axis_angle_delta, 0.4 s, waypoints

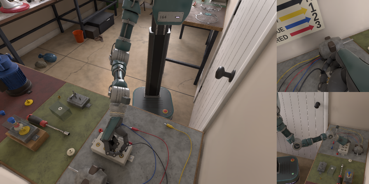R 749 -211 71, 63 49 -60, 59 -80 -4, 1, tips 15 36 105, 18 59 109, 7 45 62, -10 44 56, -22 42 50. Base. Camera 970 -160 655, -67 1 -74, 0 100 2

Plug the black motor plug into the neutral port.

position: -0.2 0.0 -0.1; rotation: -0.62 0.46 -0.64 0.1; gripper: 0.1; thumb: 0.0 1.0 -0.5; index: 0.3 -1.1 -0.8; middle: 0.0 0.0 -0.1; ring: 0.0 0.0 0.0; little: 0.0 0.0 0.0
base: 0.0 0.0 0.0
